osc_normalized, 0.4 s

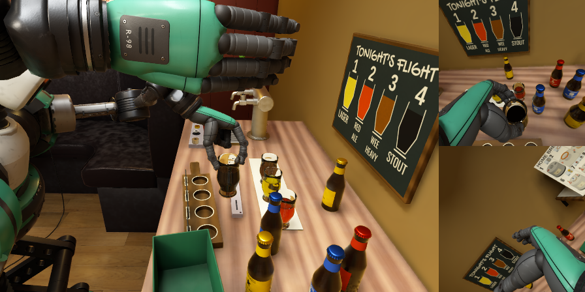R 497 -276 488, 79 61 -4, 61 -79 -6, 96, tips 15 -12 123, 21 106 124, 4 106 125, -13 107 122, -28 104 102. L 573 -78 194, 7 -45 -89, -99 -12 -1, 41, tips 16 -17 124, 24 -74 126, 7 -73 125, -10 -43 56, -22 -42 51. Base. Camera 375 -580 509, 29 84 -46, 95 -32 3

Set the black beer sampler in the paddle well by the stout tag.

[0.000, 0.000, 0.000, 0.000, 0.000, 0.000, -1.00, 0.000, 0.000, 0.000, 0.000, 0.000, 0.000, 0.000, 0.000, 0.000, 0.000, 0.000, 0.000, 0.000, 0.000, 0.000, -0.287, -0.109, -0.329, 0.001, 0.000, -0.136, 0.45, 0.000, 0.000, 0.000, 0.000, 0.000, 0.000, 0.000, 0.000, 0.000, 0.000, 0.000, 0.000, 0.000, 0.000, 0.000, 0.000, 0.000, 0.000]
